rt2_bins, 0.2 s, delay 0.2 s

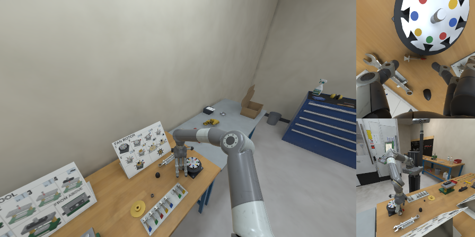R 642 285 68, 0 0 -100, -96 -29 0, 85, tips 0 -55 176, 30 124 157, 0 53 178, -30 124 156. Base. Camera 28 175 879, 82 17 -54, 20 -98 0

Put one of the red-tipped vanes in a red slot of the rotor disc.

0 127 128 116 128 128 127 115 128 128 128 128 128 128 128 128 128 128 128 128 128 128 128
